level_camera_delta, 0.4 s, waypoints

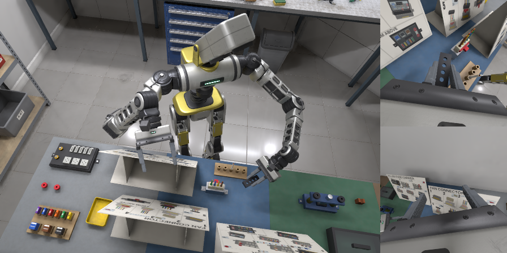R -77 742 336, 21 57 -79, -97 0 -26, 89. L 314 1090 418, -65 69 -32, -44 -1 90, 28. Base. Camera 1229, 2 84 55, 100 -3 0

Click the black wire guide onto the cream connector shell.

R500500500 L438462488500553499490 B500500500
